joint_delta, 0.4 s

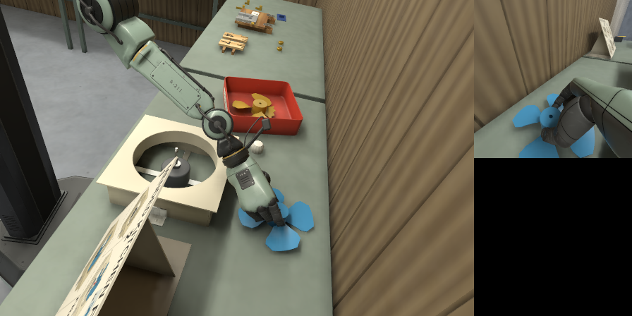R joints 23 35 29 -40 -19 100, 765 -300 38, 58 13 -80, 22 -98 0, 27, tips 20 24 148, 20 88 150, 8 52 80, -13 49 72. Torso joints 811. Camera 596 -814 657, 6 74 -67, 99 5 15

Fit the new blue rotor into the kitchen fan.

R500459625614431377485t502528493i504472493m500501496r500501496
